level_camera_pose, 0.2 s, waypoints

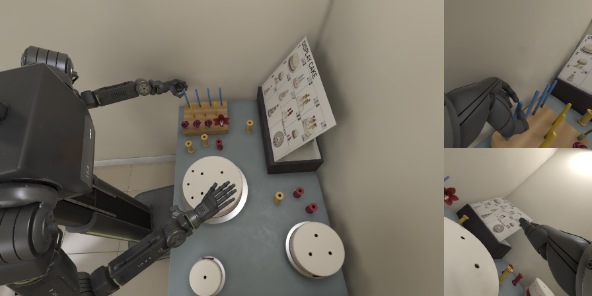R -59 779 196, 58 72 38, 56 -69 46, 24, tips 47 87 62, 22 121 81, 4 126 89, -15 122 82, -33 103 71. L -237 802 728, 76 58 -31, -38 0 -93, 9, tips 14 -24 90, 15 -55 92, 6 -36 61, -8 -33 53, -18 -33 48. Base. Camera 953, -6 89 46, 100 7 0
R485695299558572538556431546024t500500500i500500500m500500500r500500500l500500500 L441701432576558469462500407009t500500500i500500500m500500500r500500500l500500500 B500500500

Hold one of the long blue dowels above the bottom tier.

Rm500502497 L441700432575558469462500408010m500500501r500500501l500500501
